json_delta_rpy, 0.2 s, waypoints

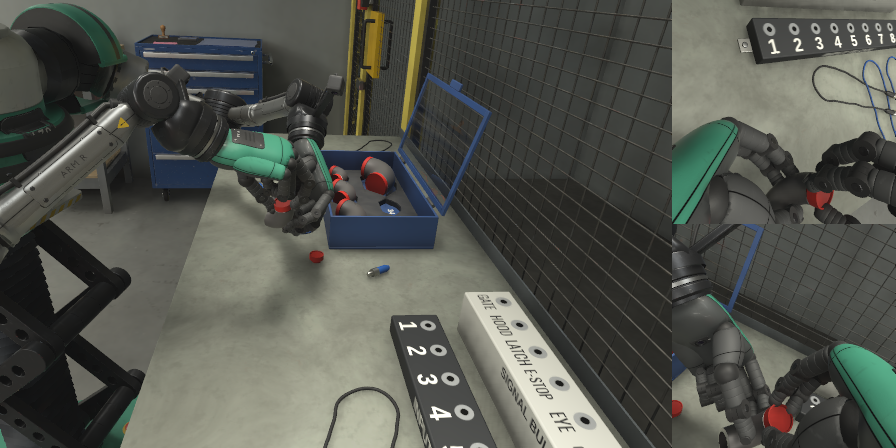R 522 -43 187, 15 35 -93, 92 29 26, 17, tips 17 32 124, 24 63 125, 5 65 125, -10 43 56, -22 41 51. L 519 -23 155, -42 -83 -36, -73 8 68, 19, tips 14 -32 124, 25 -65 125, 7 -66 126, -10 -43 56, -22 -42 51. Base. Camera 684 -641 462, -12 89 -45, 99 16 5

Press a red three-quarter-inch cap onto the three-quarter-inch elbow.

{"right": {"position": {"x": -2.1, "y": -3.6, "z": 10.9}, "rotation": {"roll": 0.0, "pitch": 0.1, "yaw": 0.1}, "grip": 0.03, "thumb": {"thumb_x": 2.4, "thumb_y": 29.3, "thumb_z": -12.4}, "index": {"index_x": -3.0, "index_y": -17.2, "index_z": -6.0}, "middle": {"middle_x": 0.8, "middle_y": -14.8, "middle_z": -6.0}, "ring": {"ring_x": -0.1, "ring_y": 0.2, "ring_z": -0.1}, "little": {"little_x": 0.3, "little_y": 0.0, "little_z": -0.1}}, "left": {"position": {"x": 1.1, "y": 1.2, "z": -0.6}, "rotation": {"roll": 0.0, "pitch": -0.1, "yaw": 0.1}, "grip": 0.03, "thumb": {"thumb_x": 5.2, "thumb_y": -30.1, "thumb_z": -13.2}, "index": {"index_x": -3.0, "index_y": 16.3, "index_z": -4.9}, "middle": {"middle_x": -1.7, "middle_y": 16.9, "middle_z": -7.3}, "ring": {"ring_x": -0.1, "ring_y": -0.3, "ring_z": -0.1}, "little": {"little_x": 0.5, "little_y": 0.4, "little_z": 0.3}}, "base": {"forward": 0.0, "left": -0.2, "turn_left": 0.0}}
